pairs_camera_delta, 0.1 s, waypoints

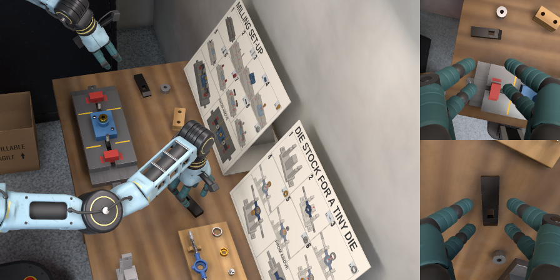R -50 137 1810, -9 64 76, -77 44 -46, 39, tips 19 -28 131, 19 28 131, -19 27 131, -19 -27 131. L -279 -232 1929, 30 45 84, 47 70 -54, 34, tips 19 25 131, 19 -25 131, -19 -25 131, -19 25 131. Base. Camera 2387, 8 -64 -76

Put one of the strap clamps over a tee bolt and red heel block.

R: position x=-2 y=+22 z=+26 rotation rx=+0.0 ry=-0.1 rz=-0.3 grip=-1 thumb thumb_x=+0 thumb_y=+1 thumb_z=+0 index index_x=+0 index_y=+0 index_z=+1 middle middle_x=+0 middle_y=+0 middle_z=+0 ring ring_x=+0 ring_y=+0 ring_z=+0 | L: position x=+0 y=+0 z=+0 grip=+1 thumb thumb_x=+0 thumb_y=+0 thumb_z=+0 index index_x=+0 index_y=+0 index_z=+0 middle middle_x=+0 middle_y=+1 middle_z=-1 ring ring_x=+0 ring_y=+0 ring_z=+0 | base forward=+0 left=+0 turn_left=+0.0
